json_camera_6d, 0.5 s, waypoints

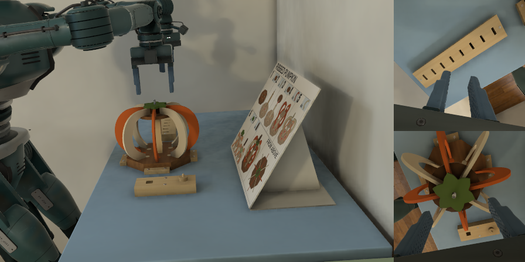R -118 -118 1226, 6 96 28, 100 -6 -2, 82. L -107 -222 1538, 5 96 29, -73 24 -64, 28. Base. Camera 455, -6 -95 -29
{"right": {"position": [-0.118, -0.118, 1.226], "rotation": [-0.002, -0.281, 0.960, 0.998, -0.061, -0.016], "gripper": 0.082}, "left": {"position": [-0.107, -0.222, 1.538], "rotation": [0.685, 0.179, -0.706, -0.727, 0.237, -0.645], "gripper": 0.028}, "base": [0.000, 0.000, 0.000]}

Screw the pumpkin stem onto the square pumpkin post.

{"right": {"position": [-0.117, -0.117, 1.226], "rotation": [-0.001, -0.280, 0.960, 0.998, -0.059, -0.016], "gripper": 0.082}, "left": {"position": [-0.106, -0.222, 1.538], "rotation": [0.685, 0.180, -0.706, -0.727, 0.236, -0.645], "gripper": 0.028}, "base": [0.039, 0.042, -0.237]}
